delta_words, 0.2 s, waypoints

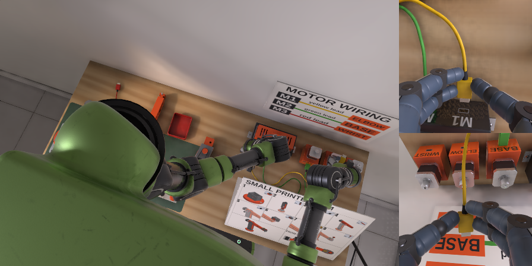R 480 1087 209, 30 84 46, -92 13 37, 9, tips 0 -15 144, 12 9 146, -12 14 147. L 208 1248 268, 11 99 -2, -91 11 40, 10, tips 0 14 144, 12 -10 146, -12 -15 147. Base. Camera 1285, -1 96 28, 100 1 0

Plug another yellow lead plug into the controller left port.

R right 4 down 12 near 12 tipright 1 close 9t500510496i500492497m500490496 L right 2 down 4 away 6 tipaway 0 close 10t500491497i500508498m500509497 B500500500
